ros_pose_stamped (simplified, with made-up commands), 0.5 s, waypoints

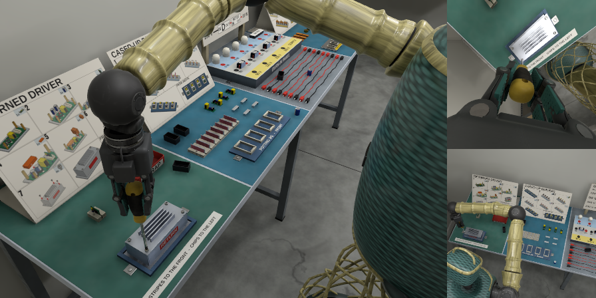R 566 314 216, 0 0 -100, -85 -53 0, 31. Base. Camera 197 647 726, 37 -69 -62, -87 -49 3
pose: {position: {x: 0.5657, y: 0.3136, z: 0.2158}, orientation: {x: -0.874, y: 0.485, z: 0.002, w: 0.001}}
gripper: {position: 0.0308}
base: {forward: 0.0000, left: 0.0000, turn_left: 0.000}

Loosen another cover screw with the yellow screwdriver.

pose: {position: {x: 0.5648, y: 0.3134, z: 0.2146}, orientation: {x: -1.000, y: -0.009, z: 0.001, w: 0.001}}
gripper: {position: 0.0254}
